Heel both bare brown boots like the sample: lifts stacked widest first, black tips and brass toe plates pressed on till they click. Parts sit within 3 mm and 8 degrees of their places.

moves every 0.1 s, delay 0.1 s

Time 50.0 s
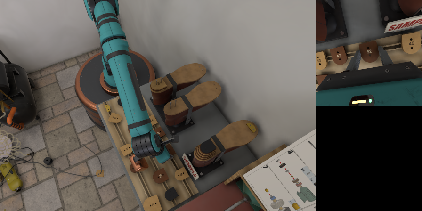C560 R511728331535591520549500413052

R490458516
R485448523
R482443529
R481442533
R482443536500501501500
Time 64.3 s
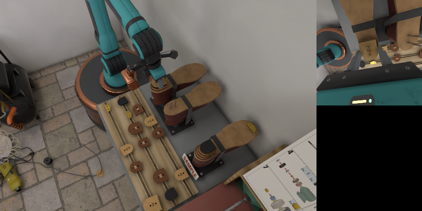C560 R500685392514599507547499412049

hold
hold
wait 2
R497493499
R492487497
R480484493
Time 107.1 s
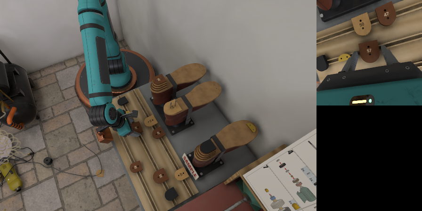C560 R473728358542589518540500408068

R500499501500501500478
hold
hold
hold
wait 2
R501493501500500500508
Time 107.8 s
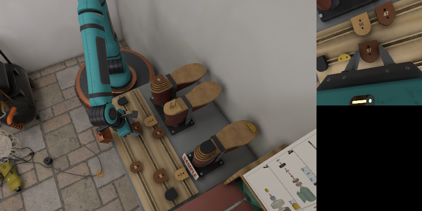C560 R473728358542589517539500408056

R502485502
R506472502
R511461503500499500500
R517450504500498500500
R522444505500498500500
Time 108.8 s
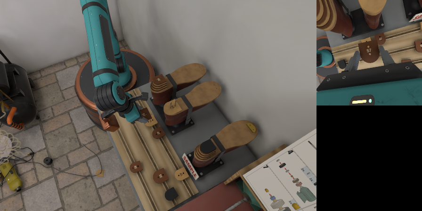C560 R486696360540590519543500410057

R536449507500497500500
R541457507500497500500
R546467508
R547481509
R543492508500499499500
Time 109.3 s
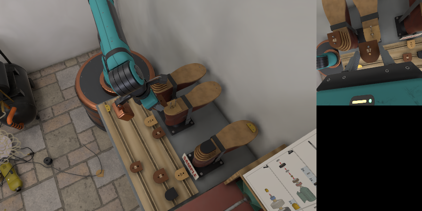C560 R502676363539590520546500411057

R531502506
R518508504
R507507502
hold
hold
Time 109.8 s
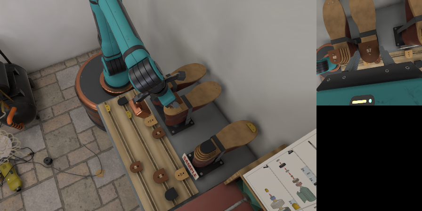C560 R515676365539590521547500412057

hold
R499500501500500499490
R499501501
R499503501
R500504501
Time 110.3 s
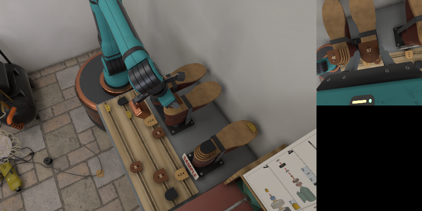C560 R515677365540589521547499412056

R500505501
R500507501
R500513501
R500519501
R500523501
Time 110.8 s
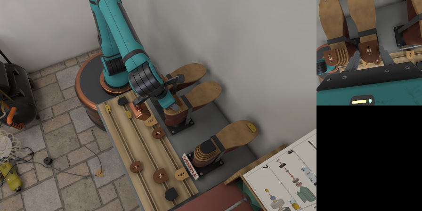C560 R515681365540589521547499412056

R500522501
R500517501
R500510501500500500510
R500504501500500500509
hold
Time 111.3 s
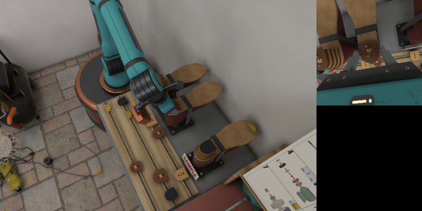C560 R515689365540589521547499412066

hold
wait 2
R495495499
R489491496
R476487489
R462487482
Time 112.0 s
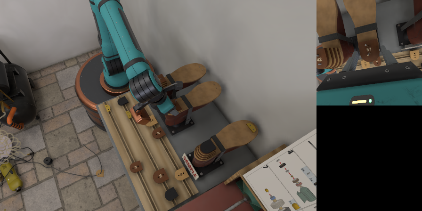C560 R514688364540589521547499412065

R447491475
R435497470500501500500
R429506470
R427515471500502501500
R427524474500502501500
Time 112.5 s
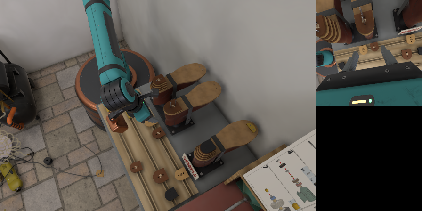C560 R491686353541589521546499411065

R429532476500503501500
R431540479500503501500
R434545482500504501500
R437549485499504501500
R439553487499504501500
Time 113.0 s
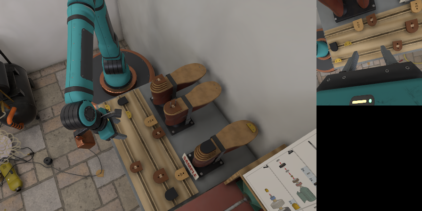C560 R461700342542589519543500410065

R442557488499504501500
R445560490500504501500
R450564493500505501500
R454567496500505502500
R459570499500505502500
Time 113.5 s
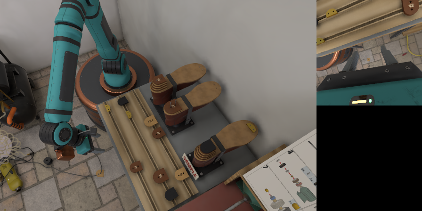C560 R436725337543589517537500407065

R463573501499504501500
R470576504499504501500
R475577507499504501500
R482578510500505501500
R485579512500505501500
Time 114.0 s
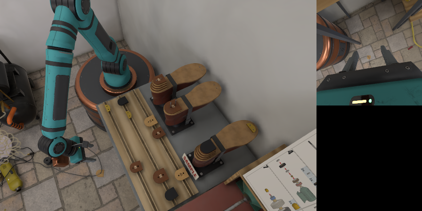C560 R420757337543589514531500405065

R489579514500505501500
R491579515500504501500
R490578516499504501500
R489578515499504501500
R486577514499505500500
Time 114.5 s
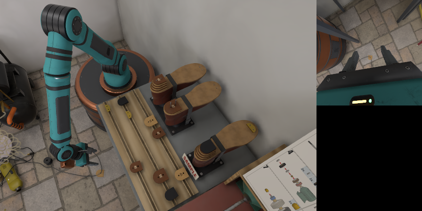C560 R415793342544589511524500403065

R484578513500505500500
R481577512500505500500
R481578511500504501500
R480577509500504501500
R481578507500504501500
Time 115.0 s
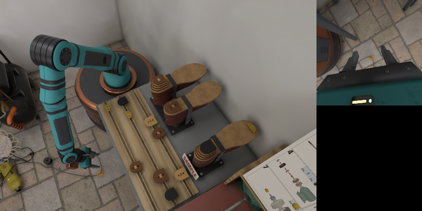C560 R408827347545589508518500402065

R483578506500504501500
R484579505499504501500
R486579504
R486579504499502500500
R487579504500502500500
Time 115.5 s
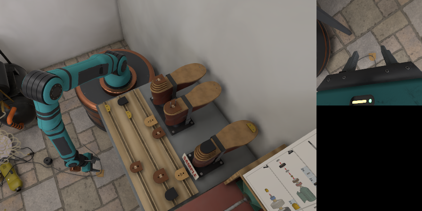C560 R400862350545589506512500401065

R488577504
R491570503
R493559502
R495543501
R497528500
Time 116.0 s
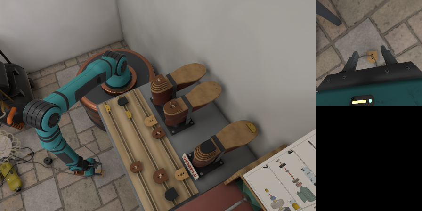C560 R396895351546589506511501401065

R498514500
hold
hold
hold
hold
hold
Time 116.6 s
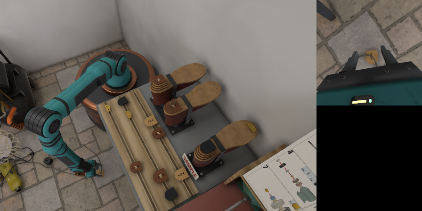C560 R395903351545589505511501401065

hold
R501499500
hold
hold
R500498500
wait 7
R499511497500500500460
R498523494500500500460
R497533493500500500460
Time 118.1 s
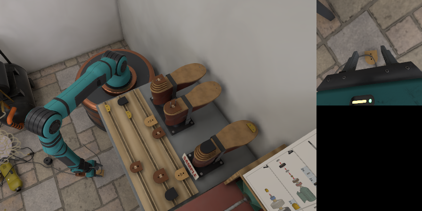C560 R395904350545589505511501401065

R497534493
R498531496
R499526498
R499519499499501501460
R500513500499500500465
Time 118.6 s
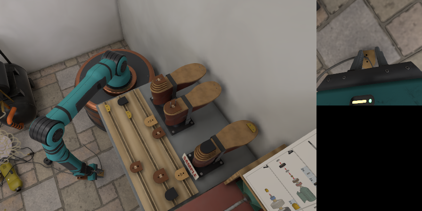C560 R394918348545589506511501401026

R501506498
R503502495
R506501491
R508501487
R510501484
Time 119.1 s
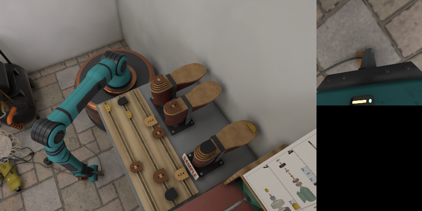C560 R395921347545589505511500401000

R511501482
R512501481
R512501481
R511501482
R510500484
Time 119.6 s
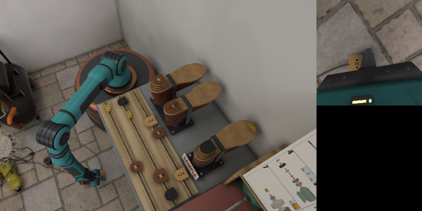C560 R399921339545589505511501401000

R507498487
R505497491
R503493495
R501489499500501500540
R494487503500503501540
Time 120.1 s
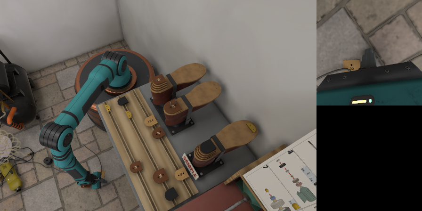C560 R402921334545589505511500401000

R488489507500506502540
R484490509499507503537
R484491509499507503500
R489493507499505502500
R495496504500503501500
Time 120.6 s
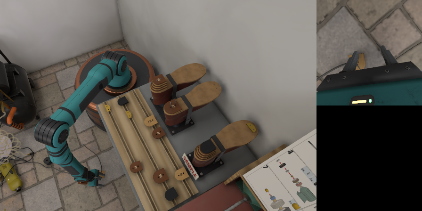C560 R397916337543590501502500400065

hold
hold
R500499500
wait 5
R500499507500501502495
R500500514500501504500
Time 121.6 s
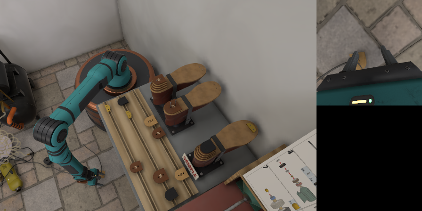C560 R396916338542591500501500400065

R500501522500502506500
R500501525500502506500
R500501524500502506500
R500500520500502505500
R500500512500501504500
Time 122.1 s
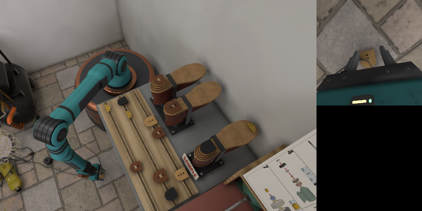C560 R396917347535594499498500400060

hold
hold
hold
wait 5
R500504501
R501509501
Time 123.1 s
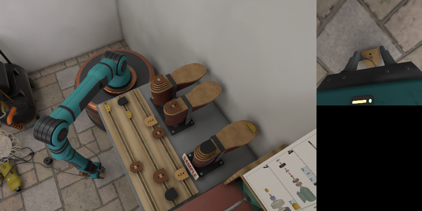C560 R396917349532595499497500400060

R501513501
R501511501
R500507501
hold
hold
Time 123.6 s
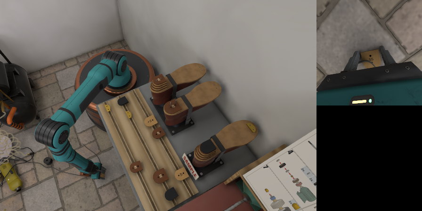C560 R396922349532595499497500400060

R500499500500500499482
hold
hold
hold
hold
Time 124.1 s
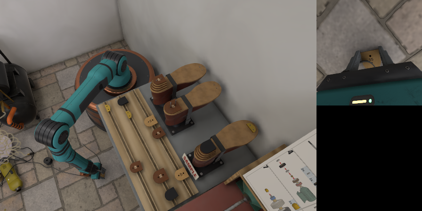C560 R396922349533594499497500400052

hold
R503498494499500500508
R505498487
R508498479
R509497476
R505493482
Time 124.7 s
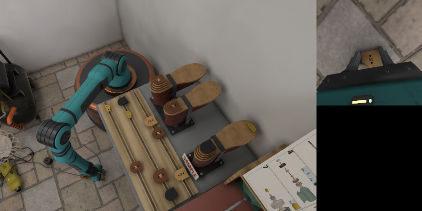C560 R398922344533594499497500400053

R496486489
R481478491500500500500
R468471489
R461460487
R462448487
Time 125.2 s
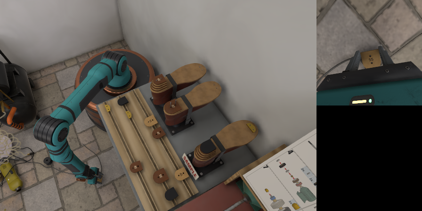C560 R392914339533594499497500400053

R475434491500499501500
R490425494
R505419498500498500500
R514419501501497500500
R520419503501496500500
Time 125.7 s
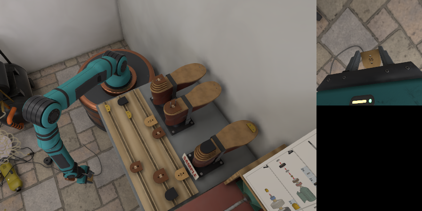C560 R385885335532595499499499400053

R523420503501496500500
R525420503500496500500
R525420503500496499500
R525420504500495499500
R525419503500495499500
